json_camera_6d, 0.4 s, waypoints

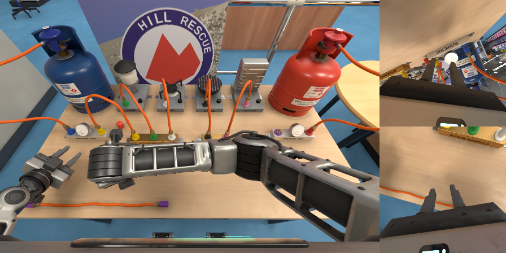R -185 144 485, -15 36 92, 89 -35 28, 35. L -426 95 564, 3 -43 90, -77 -58 -25, 34. Base. Head 0 54. Camera 1323, 0 -58 -81
{"right": {"position": [-0.185, 0.144, 0.485], "rotation": [-0.426, -0.865, 0.265, 0.892, -0.352, 0.283], "gripper": 0.035}, "left": {"position": [-0.426, 0.095, 0.564], "rotation": [-0.634, 0.690, 0.349, -0.773, -0.583, -0.250], "gripper": 0.034}, "base": [0.000, 0.000, 0.000], "head": [0.001, 0.949]}

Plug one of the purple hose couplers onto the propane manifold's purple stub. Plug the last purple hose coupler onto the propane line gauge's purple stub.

{"right": {"position": [-0.168, 0.174, 0.445], "rotation": [-0.511, -0.701, 0.498, 0.860, -0.413, 0.301], "gripper": 0.036}, "left": {"position": [-0.447, 0.128, 0.535], "rotation": [-0.866, 0.501, 0.012, -0.485, -0.832, -0.269], "gripper": 0.034}, "base": [-0.001, 0.000, 0.000], "head": [0.000, 0.948]}
